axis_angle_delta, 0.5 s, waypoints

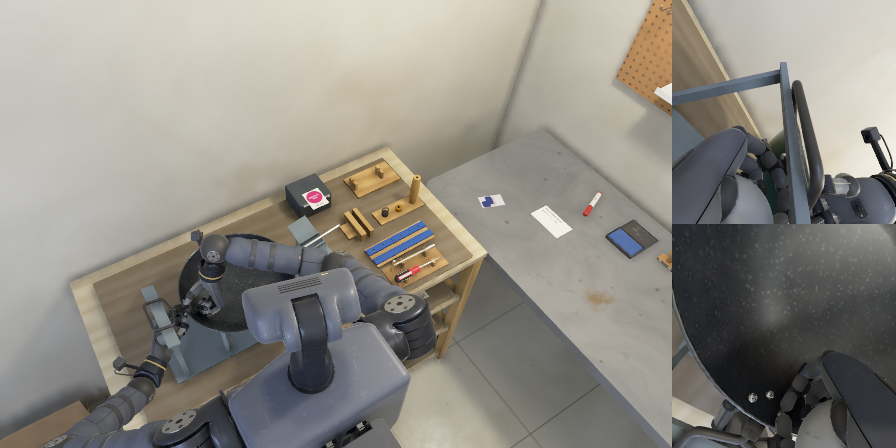R 509 115 180, -12 86 -50, -11 -51 -85, 0, tips 17 36 106, 19 55 107, 7 44 64, -10 41 57, -21 40 52. L 513 118 175, 2 -92 38, -96 8 25, 0, tips 18 -37 107, 19 -54 108, 7 -44 65, -10 -41 59, -22 -40 53. Base. Camera -295 183 1478, 52 -34 -78, -52 -85 2

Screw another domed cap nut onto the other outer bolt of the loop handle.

right position: -0.1 0.2 0.3; rotation: -0.11 0.88 -0.46 32.7; thumb: 0.1 0.5 -0.2; index: 0.1 -0.5 -0.3; middle: 0.0 0.1 -0.1; ring: -0.1 0.1 -0.1; little: 0.0 0.1 -0.1
left position: 0.0 -0.1 0.1; rotation: 0.79 -0.60 -0.06 0.1; gripper: 0.0; thumb: 0.0 -0.4 -0.2; index: 0.1 0.4 -0.2; middle: 0.0 0.0 0.1; ring: 0.0 0.0 0.0; little: 0.0 0.0 0.1
base: 0.0 0.0 0.0
